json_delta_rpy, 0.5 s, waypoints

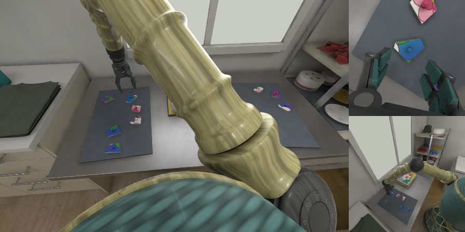R 856 -166 872, 1 0 -100, 4 100 0, 67. Base. Head -32 50. Camera 116 -41 1430, 55 -34 -77, -52 -85 0

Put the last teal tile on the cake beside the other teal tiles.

{"arm": {"position": {"x": -4.4, "y": -0.3, "z": -27.7}, "rotation": {"roll": 0.0, "pitch": 0.0, "yaw": -1.0}, "grip": 0.29}, "base": {"forward": 0.0, "left": 0.0, "turn_left": 0.1}}
